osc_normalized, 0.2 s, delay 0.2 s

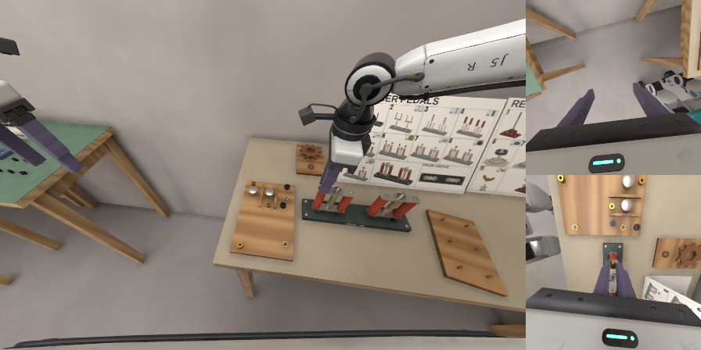R 433 -169 136, 1 0 -100, 96 -27 1, 14. L 434 453 229, 0 0 -100, -22 -98 0, 92. Base. Head -1 48. Camera 149 -1 497, 67 -1 -75, -2 -100 0

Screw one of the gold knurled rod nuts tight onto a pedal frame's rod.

[0.000, 0.000, 0.000, 0.000, 0.000, 0.515, 0.55, 0.000, 0.000, 0.000, 0.000, 0.000, 0.000, -0.44, 0.000, 0.000, 0.000, 0.000, 0.000]
